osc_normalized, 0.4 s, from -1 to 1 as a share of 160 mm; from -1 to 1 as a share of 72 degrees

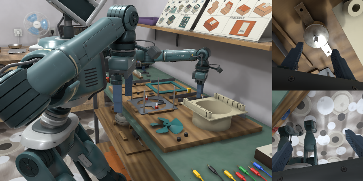R 300 -268 1099, 0 0 -100, 0 -100 0, 110. L 555 370 907, 0 0 -100, -23 -97 0, 58. Base. Camera 441 -858 1333, -17 93 -33, 98 18 1

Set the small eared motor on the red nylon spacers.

[0.000, 0.000, 0.000, 0.000, 0.000, 0.000, -1.00, 0.063, 0.017, -0.037, 0.003, 0.002, -0.047, -0.06, 0.000, 0.000, 0.000]
